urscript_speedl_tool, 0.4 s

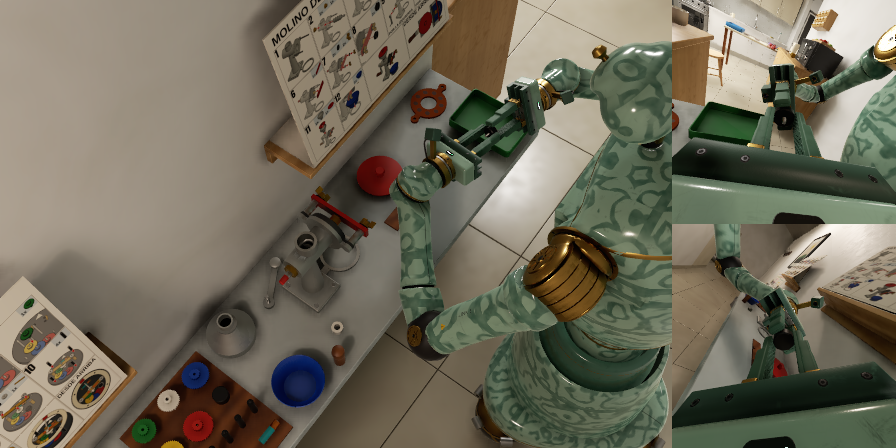R 237 1367 943, -76 -9 -65, -25 -87 42, 27. L 220 1364 929, 76 9 64, 64 -20 -74, 26. Base. Camera 2315, -6 88 47, 100 7 0

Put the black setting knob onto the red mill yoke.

speedl(in_tool([0.000, 0.000, 0.000, 0.00, 0.00, 0.00]), a=5) # right
rq_move(254) # right
speedl(in_tool([0.002, -0.001, 0.000, 0.00, 0.00, 0.00]), a=5) # left
rq_move(157) # left
set_base([0.000, 0.000, 0.000])
